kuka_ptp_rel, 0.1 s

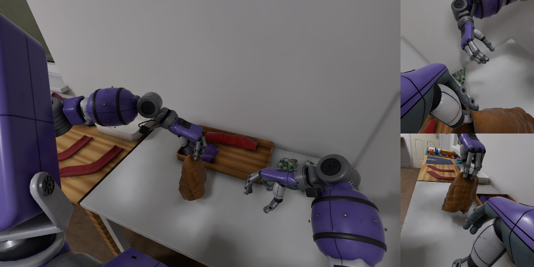R joints 83 63 -33 84 117 -91 -35, 478 -293 941, -29 29 -91, 51 85 11, 54, tips 15 12 124, 24 82 125, 6 82 125, -10 40 66. L joints 131 28 -93 92 112 -45 -20, 537 -70 984, 4 -18 -98, -21 96 -19, 0, tips 11 -37 125, 25 -45 124, 4 -50 126, -10 -44 55. Torso joints 341. Base. Camera 85 -304 1468, 71 34 -61, 41 -91 -3

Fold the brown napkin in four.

R: PTP_REL {A1 0.14, A2 -0.19, A3 0.00, A4 -0.27, A5 0.64, A6 0.71, A7 3.41}
L: PTP_REL {A1 1.47, A2 1.23, A3 0.37, A4 1.57, A5 -0.84, A6 0.58, A7 3.21}
